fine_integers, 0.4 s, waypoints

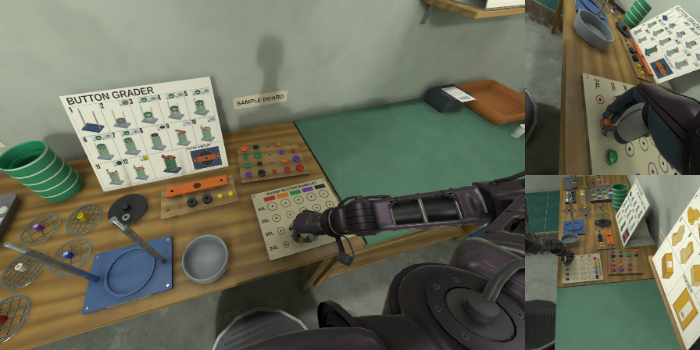R 298 -207 26, 0 0 -100, 70 71 0, 8, tips 12 28 104, 20 48 106, 5 50 105, -9 35 50, -18 34 45. Base. Head -20 51. Camera 121 -29 582, 59 -21 -78, -34 -94 0
29755,-20667,2552,-11919,-29061,-37,839,1165,2826,10436,2050,4843,10577,482,5008,10513,-851,3484,4955,-1849,3430,4525,0,0,0,-3503,8893

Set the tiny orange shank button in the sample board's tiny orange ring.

29751,-20660,2317,-11924,-29062,-46,0,1260,3138,10329,1950,4646,10477,482,4923,10415,-858,3482,4952,-1785,3429,4482,2,2,0,-3481,8894
